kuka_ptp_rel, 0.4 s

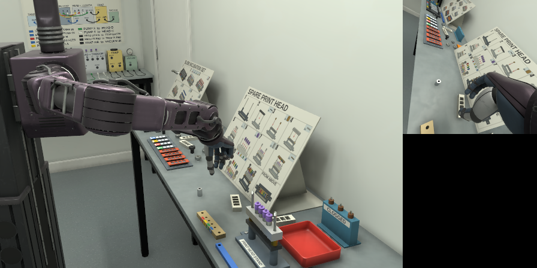R joints 98 58 -112 111 96 -37 -11, 471 -142 131, -1 2 -100, 53 85 1, 28, tips 12 19 105, 20 60 106, 5 59 105, -8 34 56, -18 33 50. Torso joints 715. Base. Camera 373 -1098 559, 6 94 -33, 100 -7 -3

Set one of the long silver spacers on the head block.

PTP_REL {A1 -5.08, A2 -10.37, A3 -3.07, A4 0.76, A5 -6.51, A6 5.50, A7 0.17}
GRIP(28.2)
